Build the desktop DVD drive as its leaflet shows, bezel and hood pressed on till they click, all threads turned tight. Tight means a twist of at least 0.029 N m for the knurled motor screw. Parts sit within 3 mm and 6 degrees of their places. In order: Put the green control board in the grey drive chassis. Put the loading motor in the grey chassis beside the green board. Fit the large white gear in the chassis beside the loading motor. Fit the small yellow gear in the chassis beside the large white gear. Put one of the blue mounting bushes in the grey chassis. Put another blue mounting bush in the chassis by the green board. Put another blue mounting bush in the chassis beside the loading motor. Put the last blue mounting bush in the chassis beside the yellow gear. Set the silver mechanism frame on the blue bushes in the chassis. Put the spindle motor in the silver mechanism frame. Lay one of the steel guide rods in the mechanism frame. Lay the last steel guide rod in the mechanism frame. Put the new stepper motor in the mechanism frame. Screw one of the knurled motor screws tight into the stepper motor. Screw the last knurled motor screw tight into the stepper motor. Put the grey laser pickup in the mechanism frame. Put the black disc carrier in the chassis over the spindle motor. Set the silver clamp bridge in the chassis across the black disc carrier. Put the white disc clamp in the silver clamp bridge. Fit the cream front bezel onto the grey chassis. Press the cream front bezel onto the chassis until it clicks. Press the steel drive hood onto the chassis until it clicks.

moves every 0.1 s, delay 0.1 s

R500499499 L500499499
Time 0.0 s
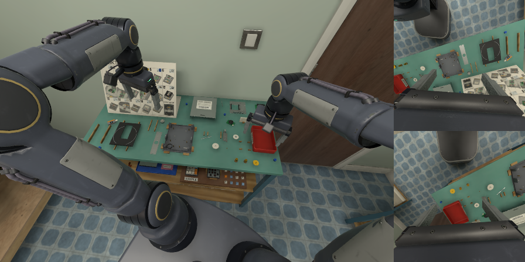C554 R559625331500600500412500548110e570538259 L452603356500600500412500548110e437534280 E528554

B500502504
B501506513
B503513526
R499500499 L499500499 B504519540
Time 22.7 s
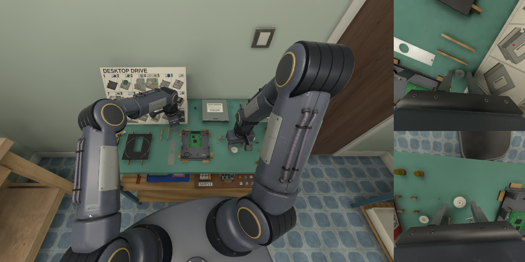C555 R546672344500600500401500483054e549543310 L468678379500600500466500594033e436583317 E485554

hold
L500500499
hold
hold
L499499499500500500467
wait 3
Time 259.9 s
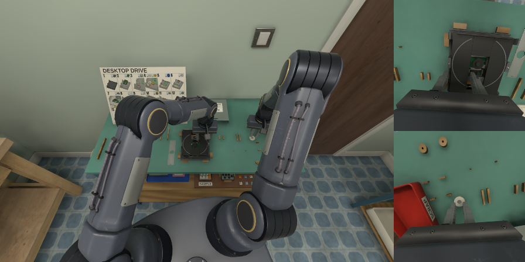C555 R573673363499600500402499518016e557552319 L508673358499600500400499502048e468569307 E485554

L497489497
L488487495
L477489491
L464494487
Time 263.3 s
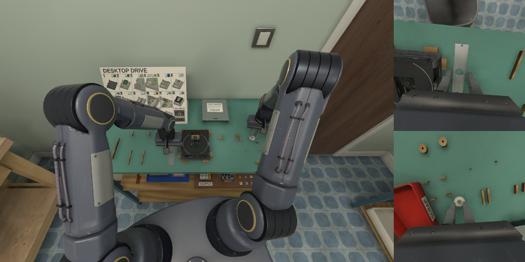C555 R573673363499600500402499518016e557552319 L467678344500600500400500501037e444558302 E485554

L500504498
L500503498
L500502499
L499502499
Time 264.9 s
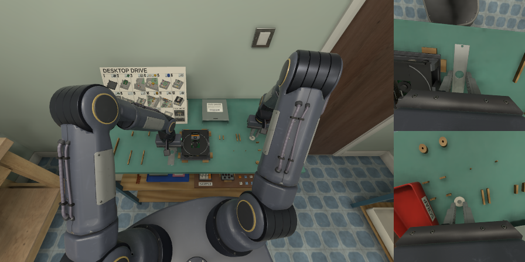C555 R573673363499600500402499518016e557552319 L468680344500600500400500501031e444559303 E485554

L499490499500501500500
L501482500500503500500
L504476500500507500500
L509476501500514500500
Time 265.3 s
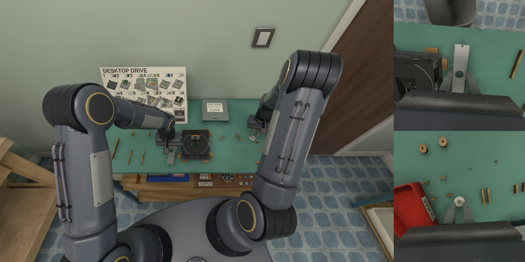C555 R573673363499600500402499518016e557552319 L468676344500600500400500504031e443557302 E485554

L513481502500521500500
L517487503500527500500
L521492504500533500500
L524496504500536500500
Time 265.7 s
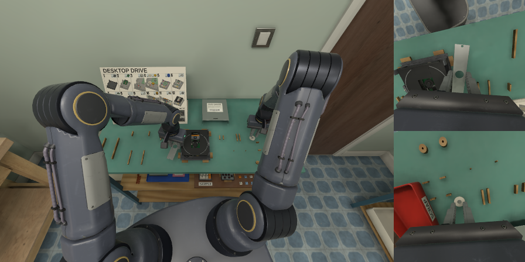C555 R573673363499600500402499518016e557552319 L474668346500600500406500535031e442554299 E485554

L525496505500537500500
L525496505500537500500
L524496505500537500500
L524496504500537499500
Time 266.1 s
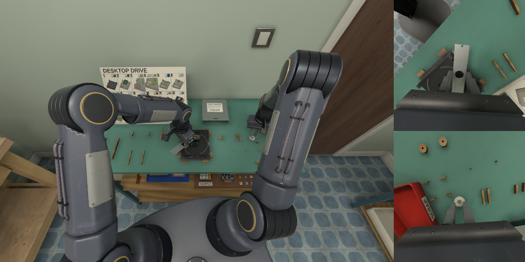C555 R573673363499600500402499518016e557552319 L486667348499600500443500582031e444559304 E485554

L523496504500537499500
L522496504500535500500
L518496504501529500500
L514500502501521500500
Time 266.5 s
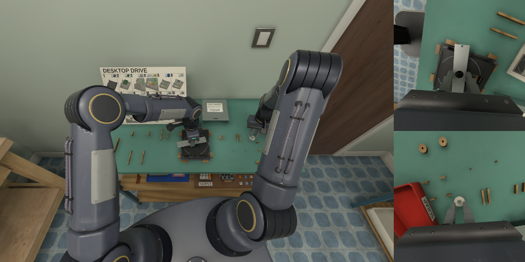C555 R573673363499600500402499518016e557552319 L494666350500600500483500599031e445563306 E485554

L508507501500513499500
L504510499500506499500
L500506500500502500500
L499502499
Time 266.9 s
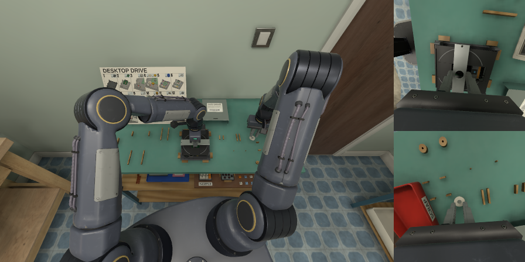C555 R573673363499600500402499518016e557552319 L497668351500600500500500600031e446566309 E485554

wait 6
R499499499500500500523
hold
hold
hold
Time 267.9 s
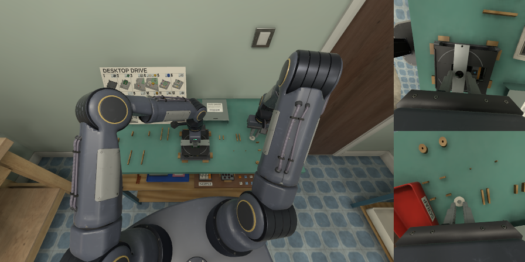C555 R573673363499600500402499518016e557552319 L497669351500600500500500600031e447567309 E485554

R500499498
hold
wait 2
R499500499 L500500499
R499502499 L500501499
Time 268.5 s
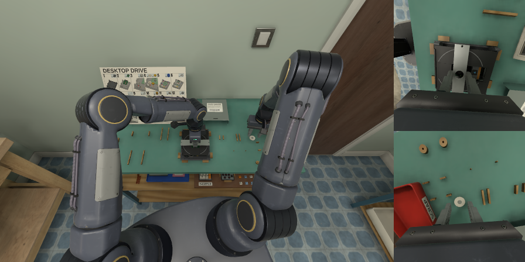C555 R573674363499600500402499518039e557552319 L497669351500600500500500600031e447567309 E485554

R499504499500500499500 L499502499
R499505499 L499502499
R499504498 L499502499500501500500
R499504498 L499501499
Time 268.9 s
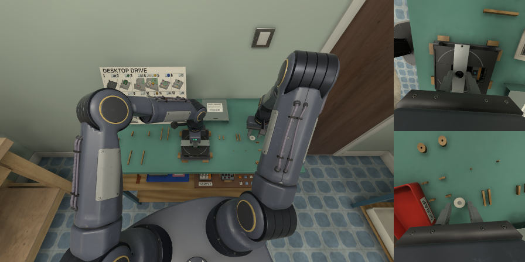C555 R573675363500600499402500518039e556553320 L497670351500600500500500600031e447567309 E485554

R499504499 L500501499
R499505499 L500502499
R499504499 L499502499
R499504499 L499502500
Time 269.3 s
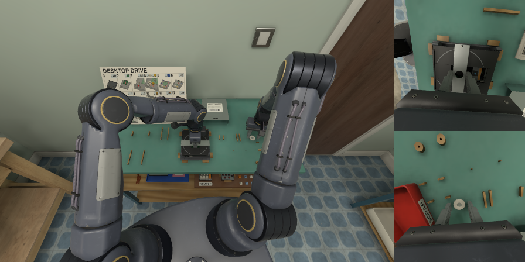C555 R573677363500600499402500518039e556554321 L497671351500600500501500600031e447568310 E485554

R500502499 L499502499
R500501499
hold
hold
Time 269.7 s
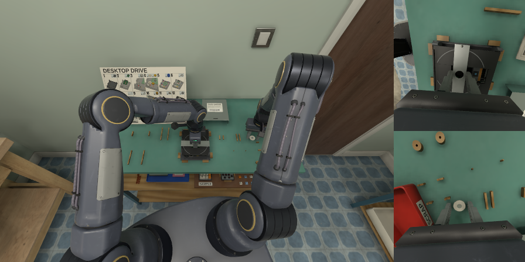C555 R573679363500600499402500518039e557555323 L497671351500600500501500600031e447568310 E485554

hold
R499499499500500500461 L499500500500500500510
L499500500500500500507
hold
hold
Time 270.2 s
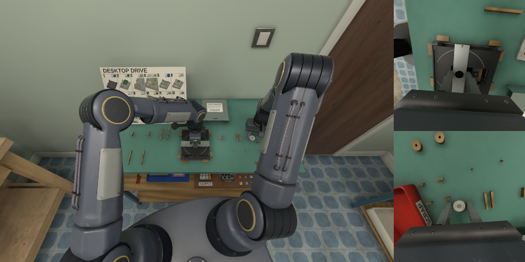C555 R572679363500600499402500518029e557555323 L497672351500600499501501600036e447568310 E485554

hold
hold
R499495498 L500495498
R497489498 L499489499501500500500
R489484497 L493485503503500500500
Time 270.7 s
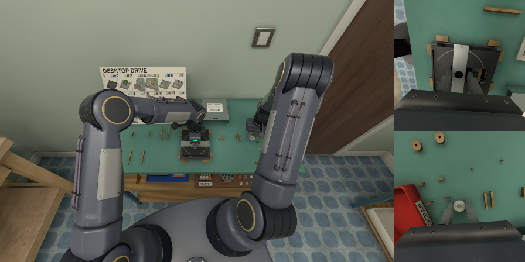C555 R572678362500600499402500518028e556554321 L497671351500600500501500600038e447567309 E485554

R477484496 L482486511507500500500
R465488493 L470490520511500500500
R455491491 L461493528514501500500
R446492490 L455494532517501500500e476491492
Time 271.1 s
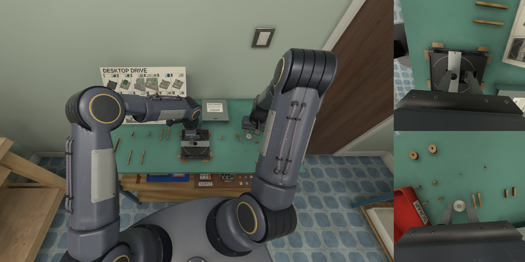C555 R562673361500600499402500518028e549549317 L489666357500599511501489599038e441562306 E485554

R443492489 L453494533518501500500
R443492488 L453494533518500500500
R443492489 L454494533518500500500
R443493489 L457494531516500500500
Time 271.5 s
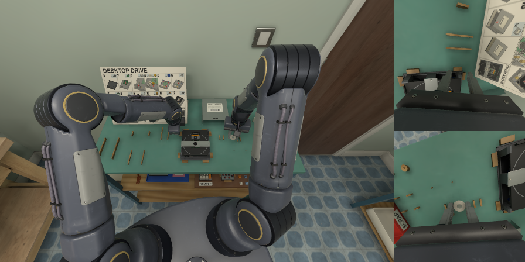C555 R542670358501600499402501518028e540546314 L473664370500595532502468595038e434559303 E485554

R443493489 L463494526514501500500
R443493489 L472497520511501499500
R444492489 L484504511507500500500
R447493490 L492507505
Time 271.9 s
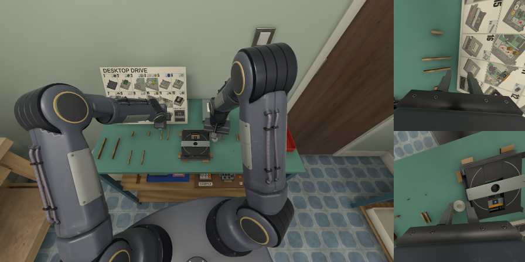C555 R519667354501600499402501518028e527544310 L458663381502587550502450586038e430558301 E485554

R454494491 L498505501502500500500
R466498493
R480506495 L501500499
R491509498
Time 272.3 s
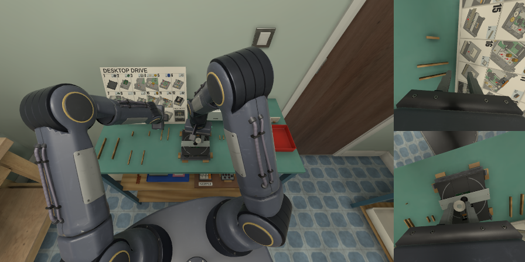C555 R500665351501600499402501518028e516545306 L456665383502585553502447585038e433558302 E485554

R497506499
R500502499
R501500499
hold
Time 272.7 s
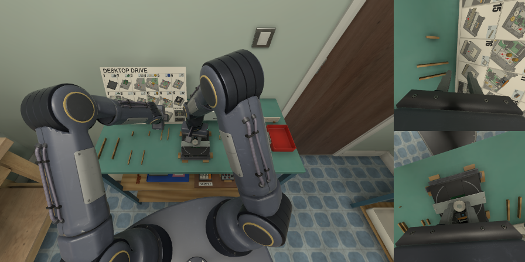C555 R497668350500600499402500518028e514546307 L456665383502585553502447585038e433558302 E485554

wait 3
R501500500
L501500499
hold
hold
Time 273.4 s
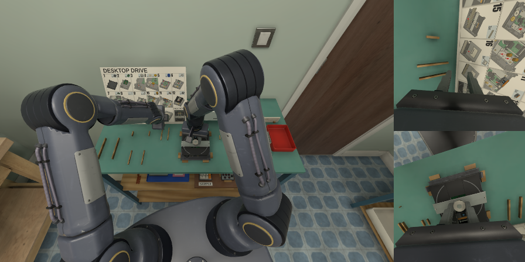C555 R498668350500600499402500518028e514546307 L456665383501585553502447585038e433558302 E485554

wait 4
R500500498
R500502498
R500503498501500499500
R501504499 L500499499
R500504499
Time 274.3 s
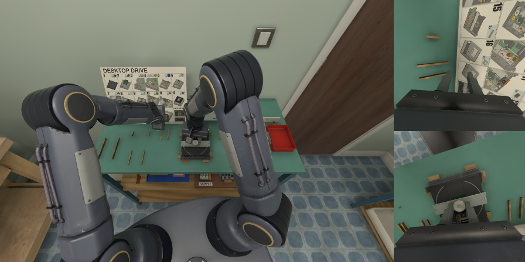C555 R497669350501600500402501518028e513547307 L456665383501585553502447585038e433558302 E485554

R500505499
R500503499
hold
hold
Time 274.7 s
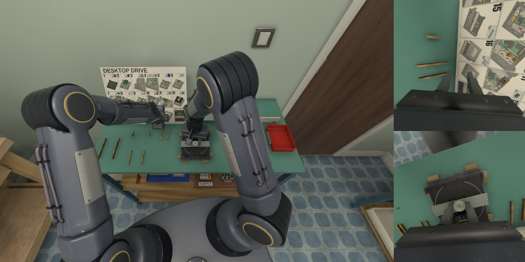C555 R497671350501600500402501518028e512548308 L456665383501585553502447585038e433558302 E485554

hold
R500500499500500500510
R500500499500500500508
hold
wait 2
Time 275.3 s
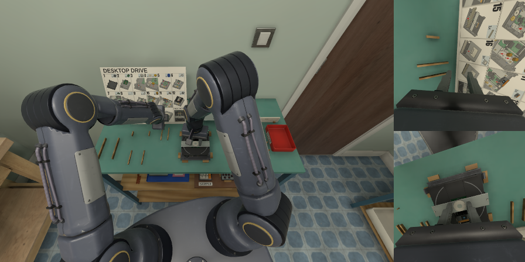C555 R497671350501600500402501518036e512548309 L456665383501585553502447585038e433559302 E485554

hold
R500496500
R501489500
R508486502500498500500
R519487507500496500500
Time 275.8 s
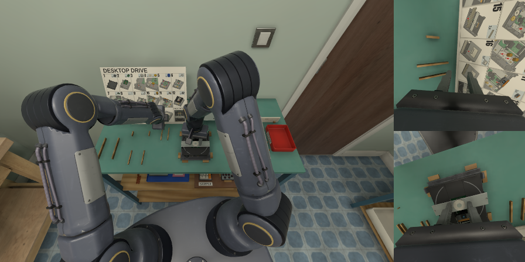C555 R498670350501600500402501518036e513547307 L456665383501585553502447585038e433558302 E485554

R532490513500493500500
R542493518500491500500e527497510
R548495519500489500500e530500512
R551495520500489500500e532501512
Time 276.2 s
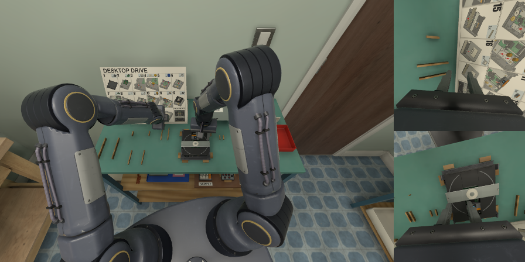C555 R512665356501600500400501507036e525545310 L456665383501585553502447585038e433559302 E485554

R553495521500488500500
R551495521500488500500
R551496520500488500500
R551496521500489500500
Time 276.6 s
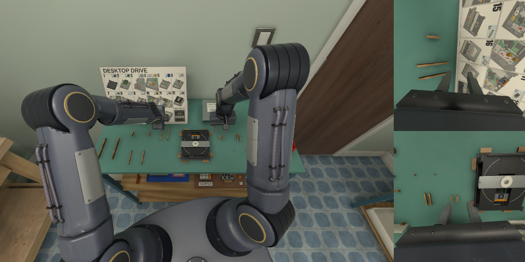C555 R531664364500600500400500492036e536545313 L456665383501585553502447585038e433558302 E485554

R551495521500489500500
R552495522500488500500
R552495521501488500500
R552495521501488500500
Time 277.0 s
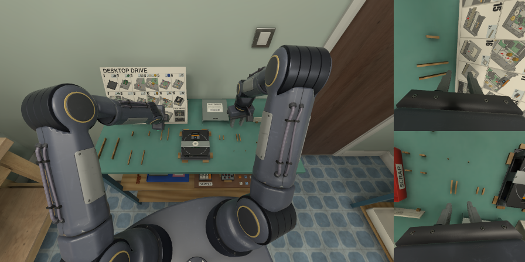C555 R554662374500600499404500474036e552549318 L456665383501585553502447585038e433558302 E485554

R552495521500488500500
R551495521500489500500
R551495521500489500500
R551495521501488499500
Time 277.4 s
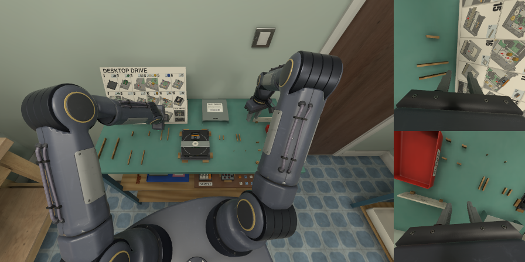C555 R576660383499600500409499458036e562556322 L456665383501585553502447585038e433558302 E485554

R545496518501489499500
R539496515500491500500
R529499512500494500500
R517505507500496500500
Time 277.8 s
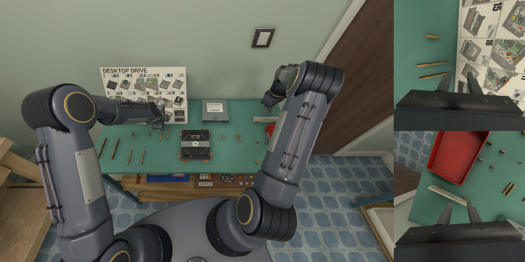C555 R595659390500600499416499445036e570564326 L456665383501585553502447585038e433558302 E485554

R507507502
R502505500
hold
hold
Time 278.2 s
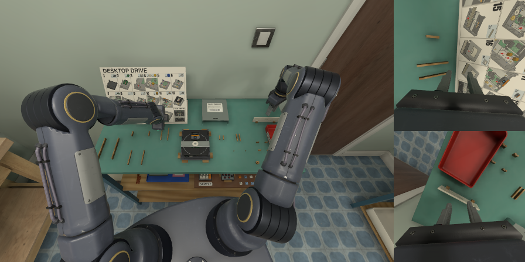C555 R598662392499600499418499443036e571567327 L456665383501585553502447585038e432558302 E485554

hold
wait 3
R498498498
hold
hold
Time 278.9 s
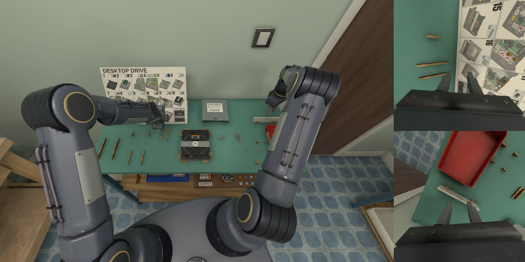C555 R597661391500600499418499443036e571567327 L456665383501585553502447585038e433558302 E485554

hold
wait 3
L503499498498496500500
L506499497497491500500
L512499497495486500500
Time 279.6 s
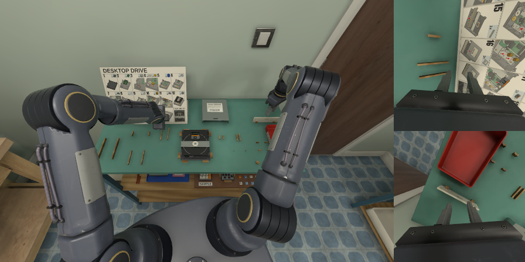C555 R597661391500600499418499443036e571567327 L457665383498586551497449586038e434559302 E485554

L515500496494481499500
L520500495492475498500
L524500494490471497500
L529499493489468495500
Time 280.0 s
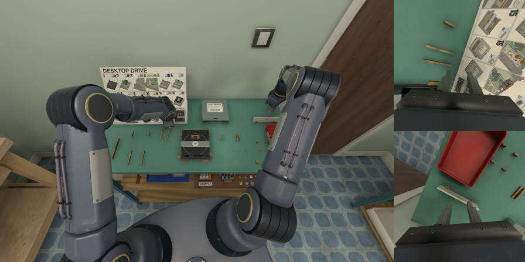C555 R597661391500600499418499443036e571567327 L463665381487590541472457586038e441560304 E485554

L530499493490467494500
L530499493491467493500
L530500493492467492500
L531499493493467491500
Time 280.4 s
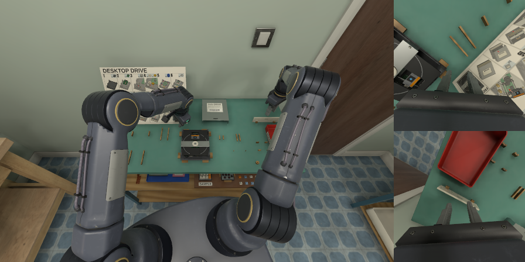C555 R597661391500600499418499443036e571566327 L477665378482597517428475564038e453569310 E485554

L531499494493467490500
L532498494495467489500
L530499495496469490500
L527498496498473491500
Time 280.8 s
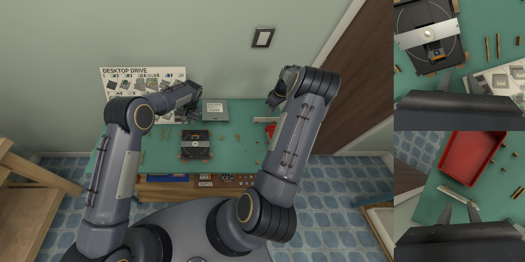C555 R597661391500600499418499443036e571566327 L490665376491600502404491525038e459575312 E485554

L522500497499478492500
L515504498500485494500
L508508498500492497500
L503507499
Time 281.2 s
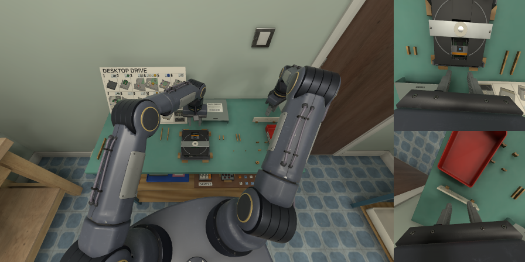C555 R597661391500600499418499443036e571566327 L497667376499600500400499502038e461578313 E485554

L500503499
hold
hold
hold
hold
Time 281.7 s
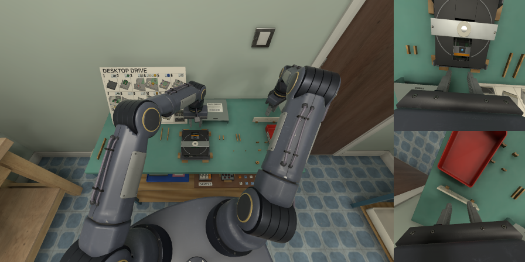C555 R597661391500600499418499443036e571566327 L498668376499600500400499501038e461578313 E485554

hold
L498499499
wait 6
L499503498500500499500
L499506498500499499500
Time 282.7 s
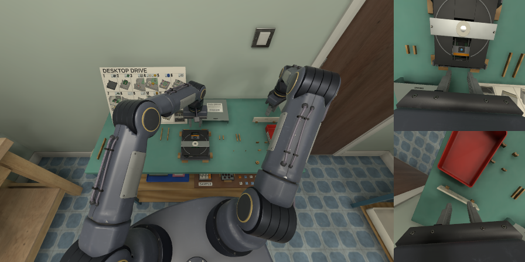C555 R597661391500600499418499443036e571566327 L497668376499600500400499501038e461578313 E485554

L499509498
L500510498
L499510498
L499507498
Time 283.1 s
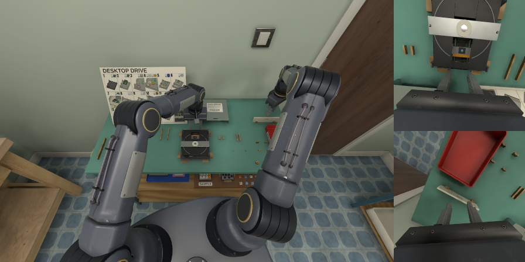C555 R597661391500600499418499443036e571566327 L497671375500600500400500501038e461580314 E485554

L499503497
L499501497
L499499497
L499499497
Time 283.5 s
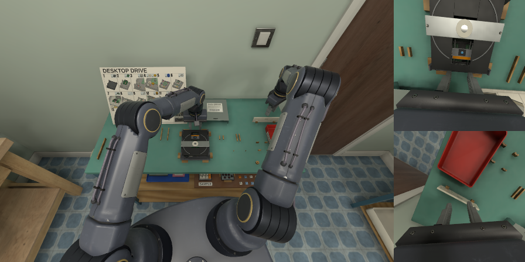C555 R597661391500600499418499443036e571566327 L497674375500600500400500501038e461580314 E485554

L500499497
hold
L499499497
hold
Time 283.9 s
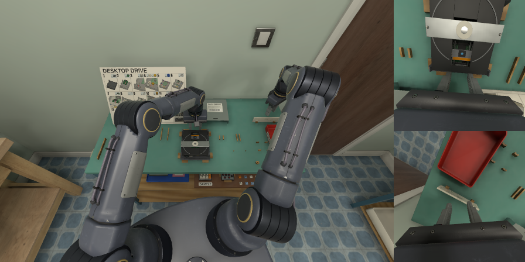C555 R597661391500600499418499443036e571566327 L497674374500600500400500501038e461580314 E485554

hold
hold
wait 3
R499501499501491500478 L500499500
R499504499501481500500 L500498501
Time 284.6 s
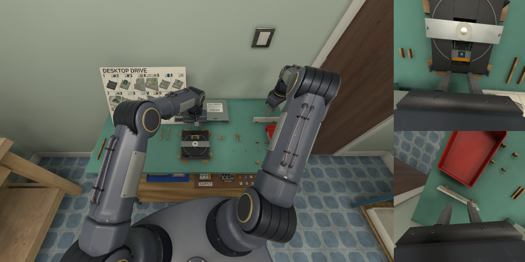C555 R597661391500600499418499443036e571566327 L497673374500600500400500501038e461579314 E485554

R499507498500468499500 L500495502
R499510498500459499500e505507502 L499491501
R499511499500455500500e506508502 L498487500501501500500
R498511499500455500500 L496484500501504501500
